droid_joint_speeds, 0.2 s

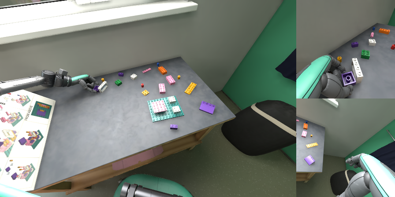R joints 65 110 -19 130 103 -76 32, 396 -339 377, 0 0 -100, 100 0 0, 96, tips 15 -12 123, 21 106 124, 4 106 125, -13 107 122, -28 104 102. L joints 85 69 -107 60 165 -42 -44, 564 439 17, -3 -59 -81, -100 3 1, 14, tips 15 -26 124, 16 -67 125, 6 -43 71, -10 -40 63, -21 -39 57. Torso joints 172. Base. Head 12 40. Camera 175 18 507, 59 16 -79, 20 -98 -5

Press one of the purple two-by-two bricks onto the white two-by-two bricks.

[0.00, 0.00, 0.00, 0.00, 0.00, 0.00, 0.00, 0.00, 0.000, 0.000, 0.000, 0.000, 0.000, 0.000, 0.000, 0.000, 0.000, 0.000, 0.000, 0.000, 0.000, 0.000, 0.000, 0.00, 0.00, 0.00, 0.00, 0.00, 0.00, 0.00, 1.00, 0.000, 0.000, 0.000, 0.000, 0.000, 0.000, 0.000, 0.000, -0.015, 0.000, 0.000, -0.009, -0.001, -0.003, -0.008, 0.000, 0.000, 0.000, 0.00, 0.00, 0.00]
